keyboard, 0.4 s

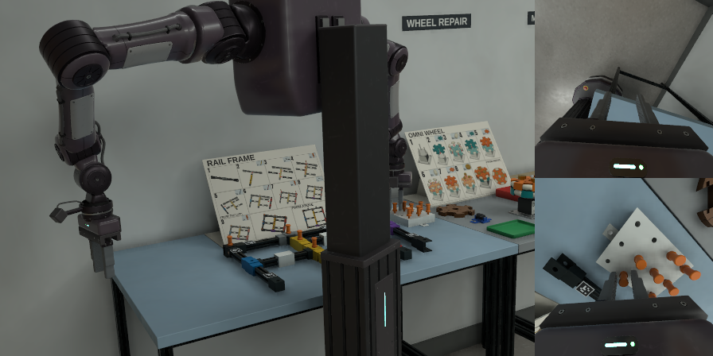R 407 553 1982, 0 100 0, 94 0 -33, 25. L -385 450 1236, 0 100 0, -65 0 76, 44. Base. Camera 602, -1 21 98, 100 6 0

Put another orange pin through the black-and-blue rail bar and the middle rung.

R> x25
